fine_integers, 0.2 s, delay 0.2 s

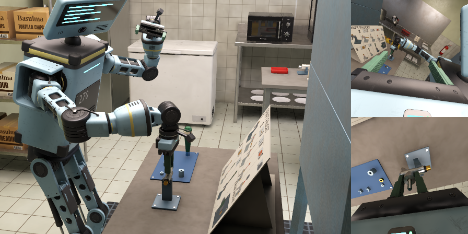R 550 -351 123, 0 0 -100, -3 -100 0, 28. L 337 168 506, 21 -97 -12, -94 -23 25, 110. Base. Camera 875 -1691 823, -21 92 -35, 98 22 1
55007,-35142,12268,-31397,396,-39,2795,33713,16780,50590,15587,-9563,11161,11000,0,0,0

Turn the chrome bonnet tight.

55007,-35141,12268,-30981,5115,-42,21,33708,16780,50604,15588,-9562,11160,11000,0,-1,0
